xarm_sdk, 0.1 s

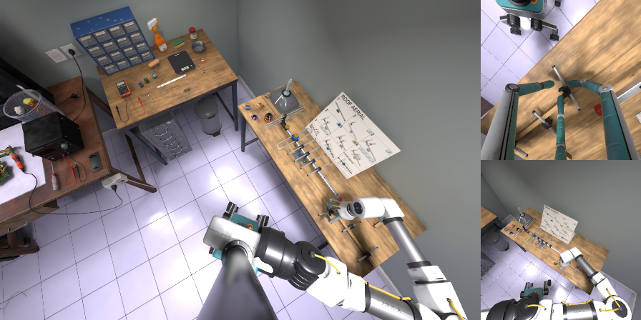R 309 -415 54, 0 0 -100, 93 -37 0, 32, tips 0 -23 200, 19 12 200, -20 11 200. Base. Camera 69 9 1033, 34 14 -93, 36 -93 -1
arm.set_servo_cartesian([309.5, -415.2, 54.4, -179.9, -0.1, 68.0])
arm.set_gripper_position(157)
arm.move_thumb(0.0, -22.5, 199.6)
arm.move_index(19.3, 11.5, 199.7)
arm.move_middle(-19.7, 11.1, 199.9)
base.move(0.0, 0.0, 0.0)

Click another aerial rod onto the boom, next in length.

arm.set_servo_cartesian([309.1, -415.1, 48.5, -179.8, 0.0, 68.1])
arm.set_gripper_position(156)
arm.move_index(19.1, 11.6, 199.8)
arm.move_middle(-19.6, 11.0, 199.9)
base.move(0.1, 0.0, 0.0)
